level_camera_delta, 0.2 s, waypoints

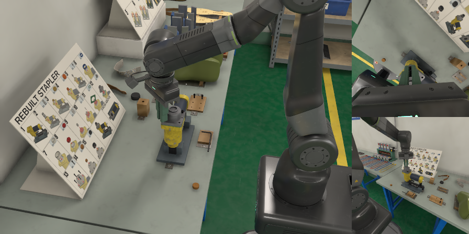R -35 696 878, 0 100 0, -55 0 84, 7. Base. Camera 1673, 0 62 78, 100 -1 0

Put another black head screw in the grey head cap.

R500499500500500500510
